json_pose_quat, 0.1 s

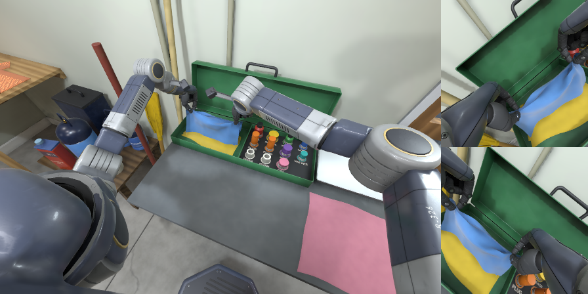R 601 169 118, -1 10 -99, 99 17 0, 0, tips 16 49 121, 15 63 124, 6 45 63, -10 43 56, -22 42 51. L 607 359 119, -1 -10 -100, -98 18 0, 0, tips 14 -40 123, 16 -55 124, 6 -45 62, -11 -43 56, -22 -42 51. Base. Head 22 50. Camera 106 31 587, 59 24 -77, 38 -93 0
{"right": {"position": [0.601, 0.169, 0.118], "rotation": [0.039, -0.645, -0.763, -0.036], "gripper": 0.000, "thumb": [0.016, 0.049, 0.121], "index": [0.015, 0.063, 0.124], "middle": [0.006, 0.045, 0.063], "ring": [-0.010, 0.043, 0.056], "little": [-0.022, 0.042, 0.051]}, "left": {"position": [0.607, 0.359, 0.119], "rotation": [0.037, 0.639, -0.768, 0.033], "gripper": 0.000, "thumb": [0.014, -0.040, 0.123], "index": [0.016, -0.055, 0.124], "middle": [0.006, -0.045, 0.062], "ring": [-0.011, -0.043, 0.056], "little": [-0.022, -0.042, 0.051]}, "base": [0.000, 0.000, 0.000], "head": [0.385, 0.872]}

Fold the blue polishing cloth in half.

{"right": {"position": [0.591, 0.170, 0.145], "rotation": [0.040, -0.644, -0.763, -0.034], "thumb": [0.018, 0.063, 0.113], "index": [0.018, 0.045, 0.117], "middle": [0.006, 0.044, 0.063], "little": [-0.021, 0.042, 0.051]}, "left": {"position": [0.597, 0.359, 0.146], "rotation": [0.039, 0.638, -0.768, 0.033], "thumb": [0.018, -0.060, 0.114], "index": [0.021, -0.034, 0.114], "little": [-0.022, -0.041, 0.051]}}
